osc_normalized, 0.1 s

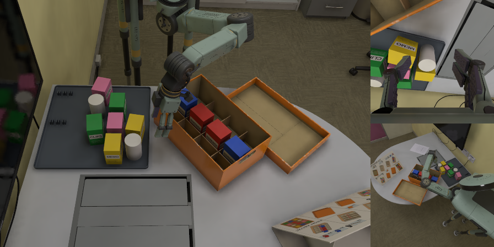R 714 -234 179, 2 -27 -96, 100 -7 5, 80. Base. Camera 1389 -469 1098, -55 28 -79, 37 93 6

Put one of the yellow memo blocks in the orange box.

[-0.033, -0.143, -0.016, 0.068, -0.005, -0.060, -0.33, 0.000, 0.000, 0.000]
